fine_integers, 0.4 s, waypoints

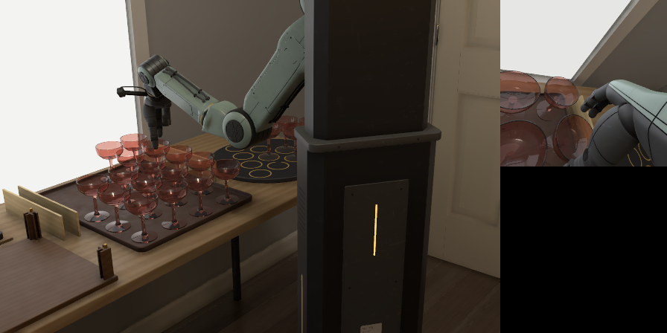R 653 363 913, 0 0 -100, 99 -10 0, 94, tips 19 0 149, 31 113 150, 8 113 150, -13 49 79. Camera -1223 453 1509, 92 -19 -35, -21 -98 -3
65271,36333,91305,23318,21023,-16,9411,1932,-45,14865,3092,11287,15020,841,11265,14996,-1348,4886,7913

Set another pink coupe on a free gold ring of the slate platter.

65266,36307,89434,23309,21027,5,8376,1940,565,14880,3058,10829,15018,838,10651,14996,-1348,4886,8013
